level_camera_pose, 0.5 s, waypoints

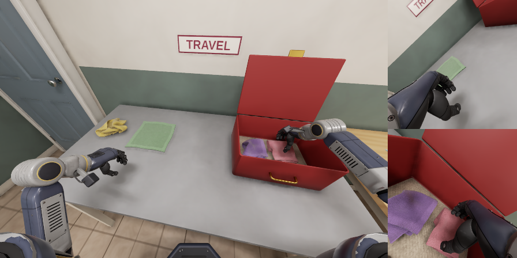R 457 505 446, 0 100 0, 12 0 99, 73, tips 15 4 125, 21 90 125, 4 93 125, -12 94 121, -28 93 108. L -307 474 289, 5 99 13, -34 14 -93, 32, tips 15 -23 124, 21 -70 125, 4 -71 125, -13 -71 122, -28 -73 110. Base. Head 0 42. Camera 1406, 0 67 74, 100 0 0
R614626361500600500512500599073t500500500i500500500m500500500r500500500l500500500 L423618322505599513466514407032t500500500i500500500m500500500r500500500l500500500 B500500500 E500500

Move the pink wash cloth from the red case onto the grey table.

R617628359500600501545499589053t500509500i500490500m500489500r500486500l501489502 Lm500499500r500501500
